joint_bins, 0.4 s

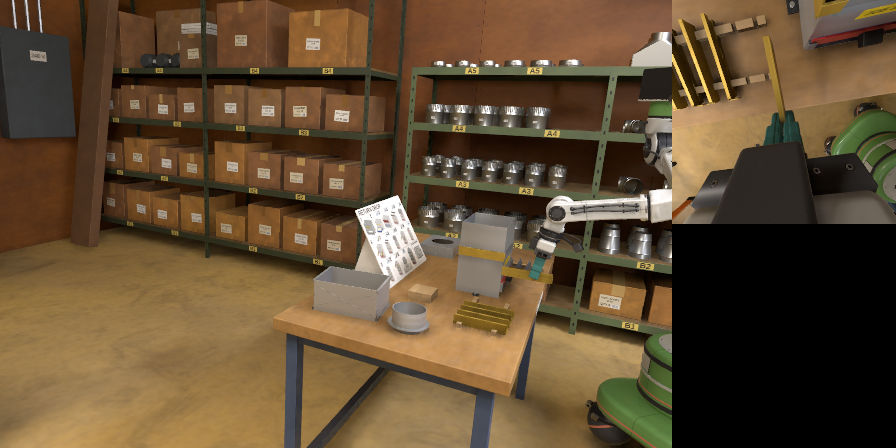R joints -58 74 105 101 -70 -67 -3, 779 -6 125, 16 -15 -98, -71 -71 -1, 6. Torso joints 469. Base. Camera 1842 1213 604, -30 -93 -22, -95 30 4

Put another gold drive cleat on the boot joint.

123 136 124 188 138 106 75 0 128 128 128 128
